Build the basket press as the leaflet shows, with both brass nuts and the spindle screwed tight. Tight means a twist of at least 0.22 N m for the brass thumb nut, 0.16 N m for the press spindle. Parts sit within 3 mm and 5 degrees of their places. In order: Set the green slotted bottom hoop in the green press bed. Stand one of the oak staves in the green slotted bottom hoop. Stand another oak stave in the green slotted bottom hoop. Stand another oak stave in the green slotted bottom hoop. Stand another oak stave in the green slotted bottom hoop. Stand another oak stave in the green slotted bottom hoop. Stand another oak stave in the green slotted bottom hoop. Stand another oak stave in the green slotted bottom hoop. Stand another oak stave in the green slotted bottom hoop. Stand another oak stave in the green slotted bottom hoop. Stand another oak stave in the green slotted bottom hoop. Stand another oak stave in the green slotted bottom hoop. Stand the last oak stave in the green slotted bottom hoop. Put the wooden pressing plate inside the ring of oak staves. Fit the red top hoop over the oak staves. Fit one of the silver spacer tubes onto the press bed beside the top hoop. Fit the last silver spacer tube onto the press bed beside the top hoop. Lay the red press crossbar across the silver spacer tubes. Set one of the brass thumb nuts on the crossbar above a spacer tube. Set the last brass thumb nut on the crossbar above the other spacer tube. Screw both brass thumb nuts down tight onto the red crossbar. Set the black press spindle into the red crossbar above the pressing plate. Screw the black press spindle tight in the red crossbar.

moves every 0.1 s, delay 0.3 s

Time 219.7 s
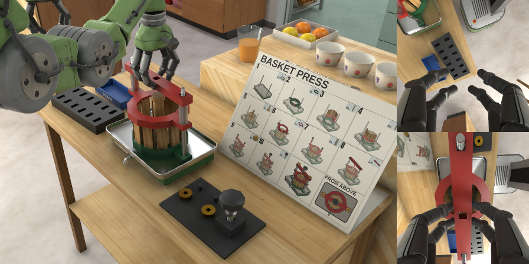C536 R472628483499600500423499437027t518479646i518521646m482521646r482479646e447579411 L395614528500600500405500470053t518534647i518466647m482482647r482519647e372576458

Rt500497499i500503499m500503499r500497499
Rt500497500i500503500m500503500
Ri500503500m500503500r500497500
Rt500498501r500497501
Ri500502500m500502500
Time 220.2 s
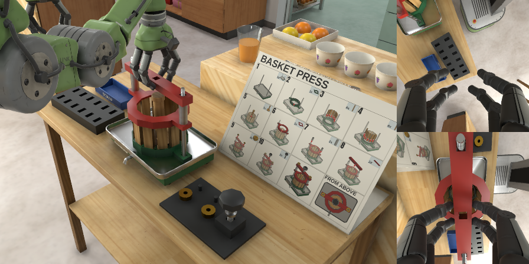C536 R472628483499600500423499437034t518475645i518525646m482525646r482475646e447579411 L395614528500600500405500470053t518534647i518466647m482482647r482519647e372576458

hold
Rt500499501m500501501
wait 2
R500488499t500504500i500496501m500496500r500504500
R500475497500499500500t500509498i500489498m500488497r500512497
R502465492500493500500t500502500i500499500m500498500r500501500
R505463484500486500500t500505499i500493499m500493499r500506499
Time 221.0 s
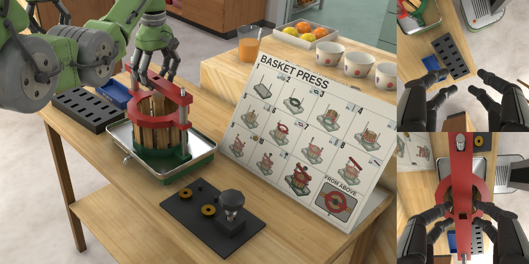C536 R472628483499600500423499437040t518472647i518528646m482529647r482472646e447579411 L395614528500600500405500470053t518534647i518466647m482482647r482519647e372576458

R510473472500476500500t500498501i500502501m500503501r500497502
R514488463500468500500i500502501r500498501
R516499458499463500500
R516504456499462499500
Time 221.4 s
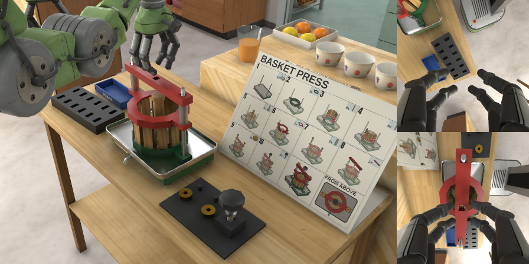C536 R473615480499600500429500429029t518478646i518522646m482522646r482478646e447573409 L395614528500600500405500470053t518534647i518466647m482482647r482519647e372576458

R516507456499461500500
R516508456499461500500e496505470
R516508457500461500500e495513473 Le500500501
R515509457500461500500e494514474 Le500499500
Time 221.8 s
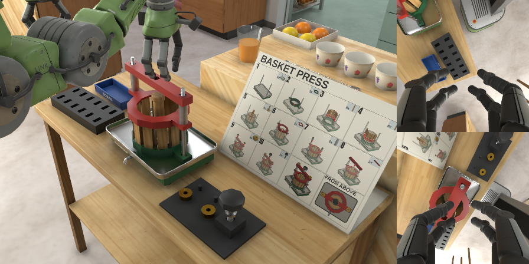C536 R479613463500600501473501404032t518476647i518524647m482524646r482476647e446571396 L395614527500600500405500470053t518534647i518466647m482482647r482519647e372576458

R515515458499462499500
R514524461499466499500
R510537472499476500500
R505547485499486500500
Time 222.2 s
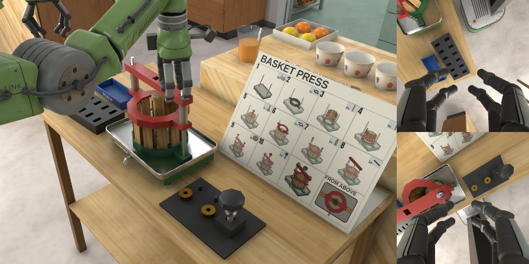C536 R486617445500600501530501405032t518476647i518524647m482524646r482476647e443575383 L395614527500600500405500470053t518534647i518466647m482482647r482519647e372576458

R502553494
R500555498
R499555499501500499500
R499554499
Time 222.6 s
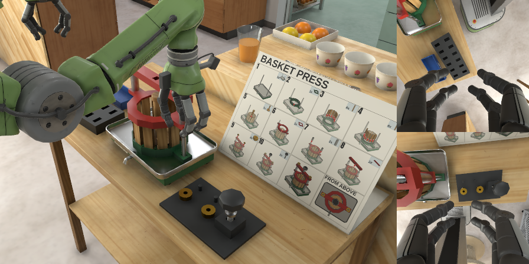C536 R490631433499600500563500422032t518476647i518524647m482524646r482476647e440581376 L395614527500600500405500470053t518534647i518466647m482482647r482519647e372575458

R499554499
R499551499
R499541500
R500529500
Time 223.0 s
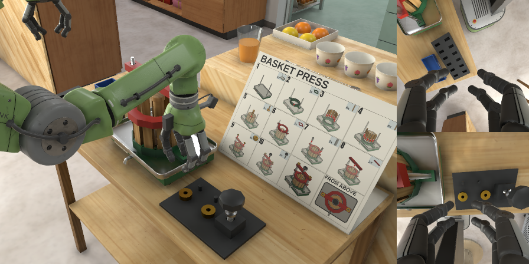C536 R490655433500600500565500424032t518476647i518524647m482524646r482476647e439590375 L396614528500600500405500470053t518534647i518466647m482482647r482519647e372575458

R500514500
R499504499
hold
hold
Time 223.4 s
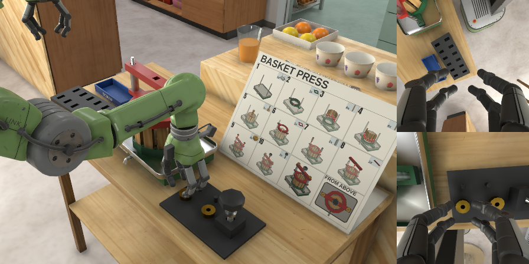C536 R490673433500600500564500423032t518476647i518524647m482524646r482476647e440596376 L396614527500600500405500470053t518534647i518466647m482482647r482519647e372575458

hold
hold
hold
R500500500
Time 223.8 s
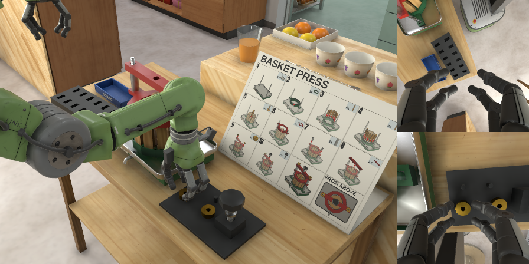C536 R490675433500600500564500423032t518476647i518524647m482524646r482476647e440596376 L395614527500600500405500470053t518534647i518466647m482482647r482519647e372575458

hold
hold
hold
R500505499
R500511499
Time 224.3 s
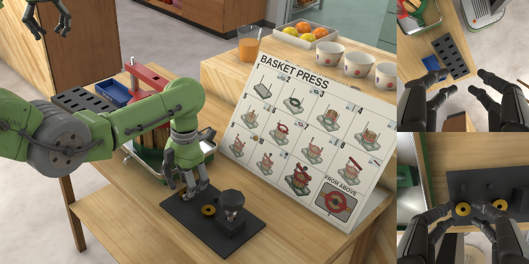C536 R490675433500600500564500423032t518476647i518524647m482524646r482476647e440596376 L396614528500600500405500470053t518534647i518466647m482482647r482519647e372575458

R500512499500501500500
R500511499
R500506499500500500500
hold
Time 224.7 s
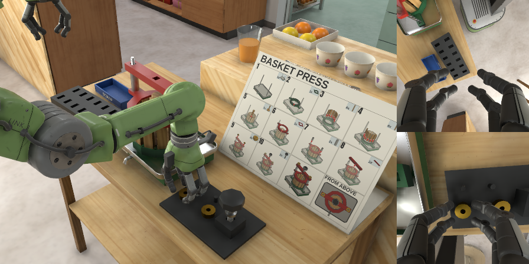C536 R490678433500600500564500423032t518476647i518524647m482524646r482476647e440597376 L395614527500600500405500470053t518534647i518466647m482482647r482519647e372575458

hold
R499500499
Rt500510500i500491500m500491500r500509500
Rt500511500i500489500m500489500r500511500
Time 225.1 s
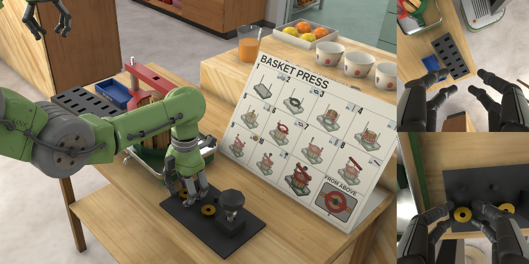C536 R490680433500600500564500423032t518476647i518524647m482524646r482476647e441597377 L396614528500600500405500470053t518534647i518466647m482482647r482519647e372575458

hold
Rt500505500
Rt500505499i500495499m500495500
Rt500506498i500494499m500493499
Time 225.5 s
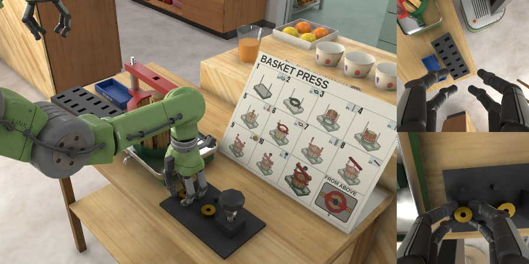C536 R490680433500600500564500423015t518485647i518516647m482516647r482484647e441597377 L395614527500600500405500470053t518534647i518466647m482482647r482519647e372575458

Rt500506497i500493498m500492498
Ri500493498m500491498
Rt499506497m500491497
Rt499506496m500492496r500502499
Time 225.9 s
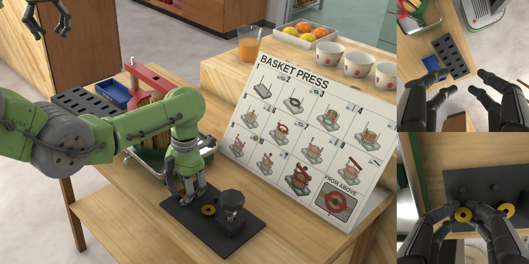C536 R490680433500600500564500423010t519487647i518513647m482514647r482487647e441597377 L395614527500600500405500470053t518534647i518466647m482482647r482519647e372575458

hold
hold
hold
R500487499
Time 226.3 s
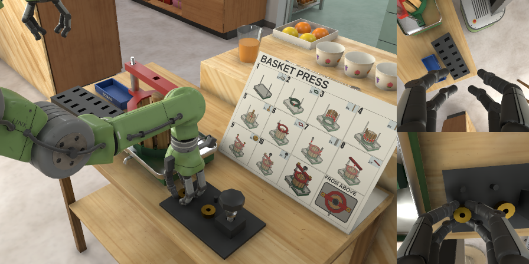C536 R490680433500600500564500423009t519486646i518511647m482512647r482486647e441597377 L396614527500600500405500470053t518534647i518466647m482482647r482519647e372575458

R500473499
R499459500
R499450500
R496446504500498500500
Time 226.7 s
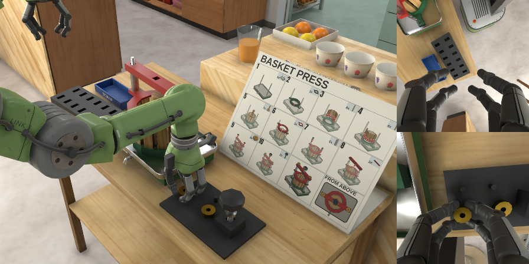C536 R490677433500600500564500423009t519486646i518511647m482512646r482487646e441597377 L396614528500600500405500470053t518534647i518466647m482482647r482519647e372575458

R491446509499495501500
R484450516499492501500
R479455522499489501500
R473463528499486501500
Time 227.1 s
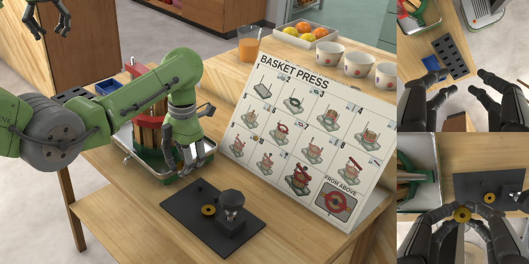C536 R489656434501600501565500424009t519486646i518511647m482512646r482487646e439592375 L395614527500600500405500470053t518534647i518466647m482482647r482519647e372575458

R468469533500484500500
R465474536500482500500
R464477537500481501500
R464479537500481501500
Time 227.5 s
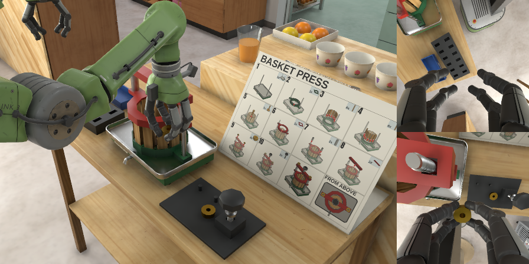C536 R480638445500600500577500437009t519486646i518511647m482512646r482487646e439585379 L396614528500600500405500470053t518534647i518466647m482482647r482519647e372575458

R465480537500482501500
R465480537501482501500
R465479538501481501500
R470479539501481500500
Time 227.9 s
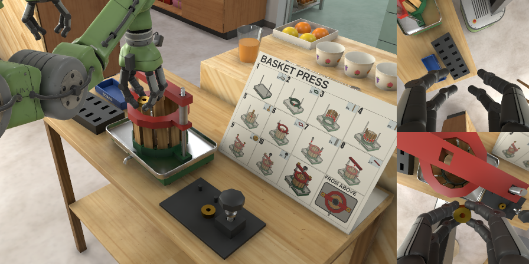C536 R465629461500600500592499460009t519486646i518511647m482512646r482487646e439580388 L395614528500600500405500470053t518534647i518466647m482482647r482519647e372575458

R477479543500482500500
R491480547500483501500
R504482548500484501500
R512486544501487500500
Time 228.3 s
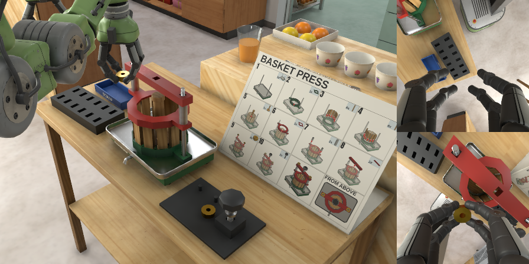C536 R451621479501600499599499487009t519486646i518511647m482512646r482487646e438573402 L395614528500600500405500470053t518534647i518466647m482482647r482519647e372575458

R514491537501490500500
R510501523501494500500
R506509510502497500500
R503509501
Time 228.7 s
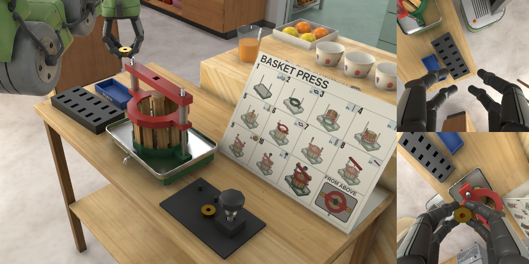C536 R453614499500600497600500509009t519486646i518511647m482512646r482487646e440561422 L395614528500600500405500470053t518534647i518466647m482482647r482519647e372575458

hold
R501499498501500500500
hold
hold
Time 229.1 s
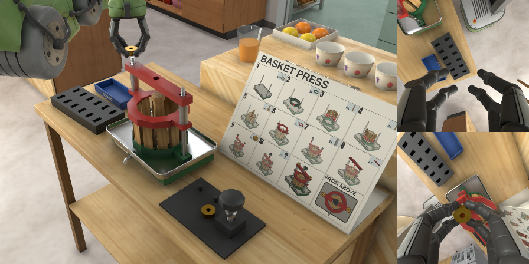C536 R455617504500600498599500513009t519486646i518511647m482512646r482487646e441559429 L395614528500600500405500470053t518534647i518466647m482482647r482519647e372575458

hold
hold
hold
hold
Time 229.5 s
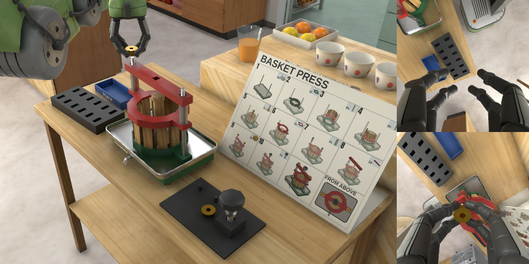C536 R455617504500600498599500513009t519486646i518511647m482512646r482487646e442559429 L395614528500600500405500470053t518534647i518466647m482482647r482519647e372575458

hold
hold
R500499498
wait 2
R500501498501500499500
R499504498501500498500
R499507498
R500507499
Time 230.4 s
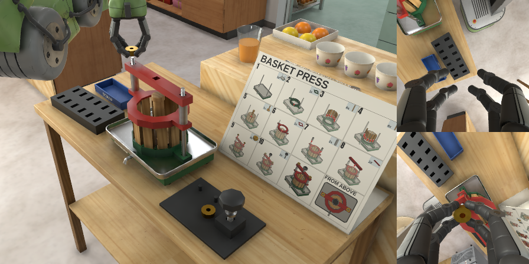C536 R455617504500600498599500513009t519486646i518511647m482512646r482487646e442560428 L395614528500600500405500470053t518534647i518466647m482482647r482519647e372575458

R500508499
R500508498
R500505498
hold
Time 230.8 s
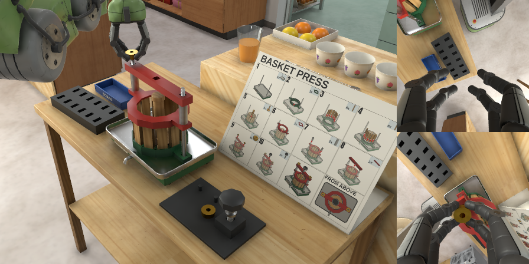C536 R455620504502600499599498513009t519486646i518511647m482512646r482487646e441561428 L395614528500600500405500470053t518534647i518466647m482482647r482519647e372575458

hold
R500500498500500499500
hold
hold
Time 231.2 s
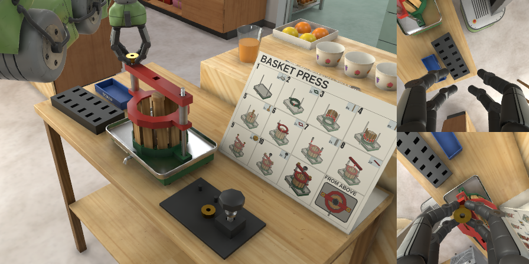C536 R455622504502600499599498513008t519487645i518511647m482512646r482487646e441563428 L395614528500600500405500470053t518534647i518466647m482482647r482519647e372575458

Rt500500501i500502500m500501500r500500501
Ri500501500m500501500r500500501
Rt500500499r500499500
Rt500499499r500499499
Rt500498499i500501500m500501500r500498499
Rt500498500i500503500m500502500r500497500
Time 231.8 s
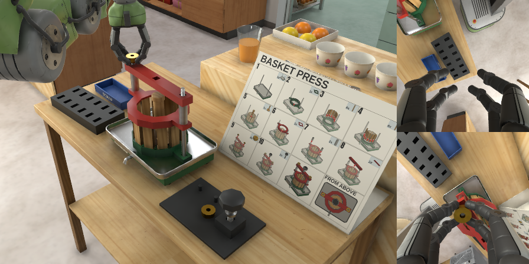C536 R455622504503600499599497513011t519486646i518512647m482514646r482486647e441563428 L395614528500600500405500470053t518534647i518466647m482482647r482519647e372575458

Rt500494500i500508500m500507500r500493500
R499494499t499490501i500513500m500509500r500491500
R499488499t499493501i500509500r500493500
R500487499t500498501
R500489498i500501500
R500492498
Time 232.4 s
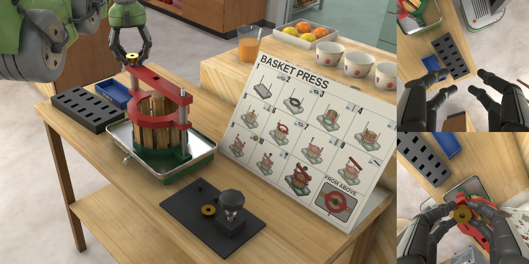C536 R455622504503600499599497513025t519479646i518520647m482520646r482480646e441562428 L395614528500600500405500470053t518534647i518466647m482482647r482519647e372575458

hold
hold
hold
R500490497
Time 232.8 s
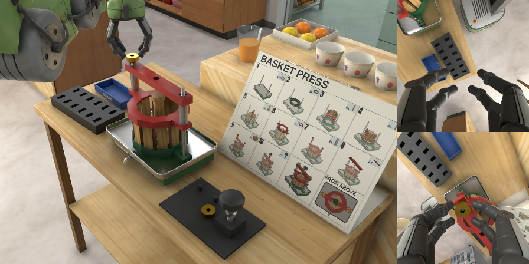C536 R455617504503600499599497513032t519476647i518524647m482523647r482476646e441560428 L395614528500600500405500470053t518534647i518466647m482482647r482519647e372575458

R499481493500503500500
R498485482500508500500
R498497471500513500500
R498510461500518500500
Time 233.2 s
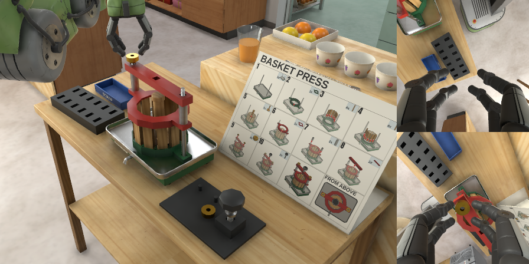C536 R455615503503600499599497513032t519477647i518524647m482524647r482476646e441560428 L395614528500600500405500470053t518534647i518466647m482482647r482519647e372575458

R497520453500522500500
R496525450499524501500
R497526450499524501500
R500526451499525500500
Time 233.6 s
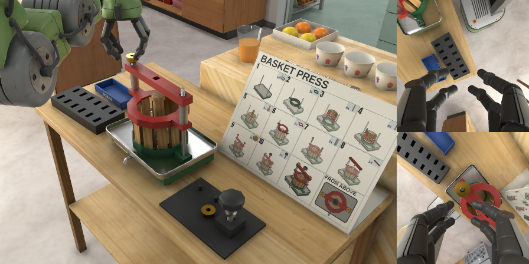C536 R454615490503600500600497491032t519477647i518524647m482524647r482476646e439564418 L395614528500600500405500470053t518534647i518466647m482482647r482519647e372575458

R504527452499526500500
R509528453499527500500
R515529455499527500500
R522529458499527500500
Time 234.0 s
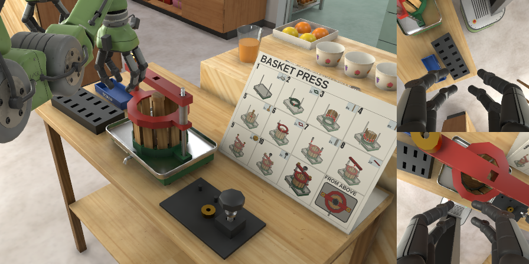C536 R453626470502600500590498456032t519477647i518524647m482524647r482476646e437576398 L395614528500600500405500470053t518534647i518466647m482482647r482519647e372575458

R527529462499527501500
R531528466499527500500
R535527469500526500500
R537527471500526499500
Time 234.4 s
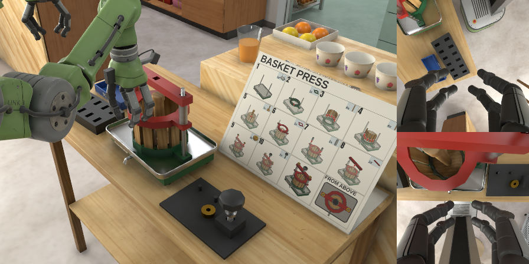C536 R460638452501600499565499424032t519477647i518524647m482524647r482476646e436586382 L395614527500600500405500470053t518534647i518466647m482482647r482519647e372575458

R538527471500526499500
R539526472500526499500
R539525473501525499500
R538526473501525499500
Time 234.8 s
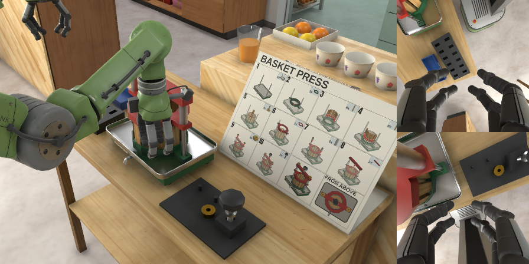C536 R475650438499600499531499405032t519477647i518524647m482524647r482476646e436592374 L395614528500600500405500470053t518534647i518466647m482482647r482519647e372575458

R538526473500525499500
R537525474500524498500
R533525477500521498500
R521524485500514499500
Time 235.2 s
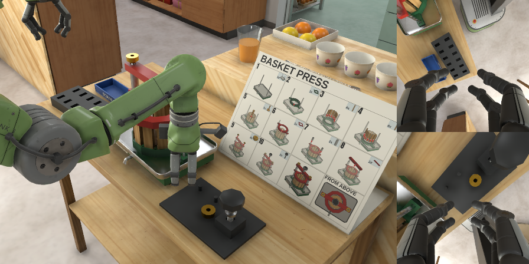C536 R492662427498600500493500400032t519477647i518524647m482524647r482476646e437596372 L395614527500600500405500470053t518534647i518466647m482482647r482519647e372575458

R510520493500507499500
R503512498
hold
hold
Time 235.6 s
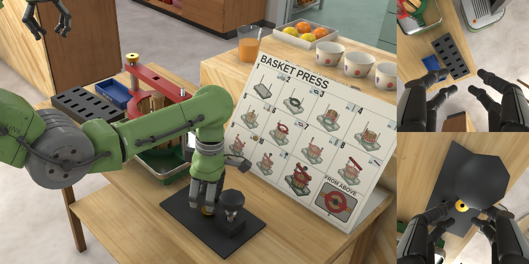C536 R503672419499600500467500406032t519477647i518524647m482524647r482476646e442599373 L396614527500600500405500470053t518534647i518466647m482482647r482519647e372575458

R500499499500500499500
R500499499
R500500499
R499505500
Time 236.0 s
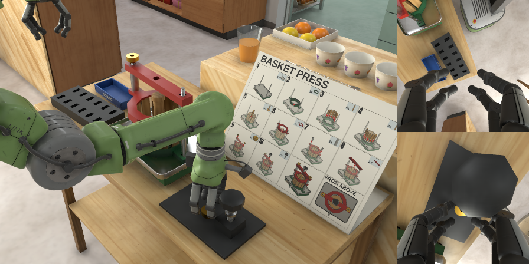C536 R504674418500600500466500406032t519477647i518524647m482524647r482476646e442600374 L395614527500600500405500470053t518534647i518466647m482482647r482519647e372575458

R499511500
R499513499
R500512499
R500507499
